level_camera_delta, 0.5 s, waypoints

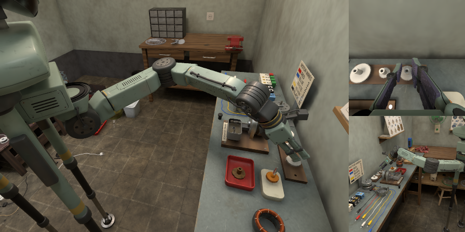R 369 455 382, 67 72 -18, -26 0 -96, 24. Base. Camera 524, -2 62 79, 100 4 0

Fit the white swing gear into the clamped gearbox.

R500510500500500500476 B500500500
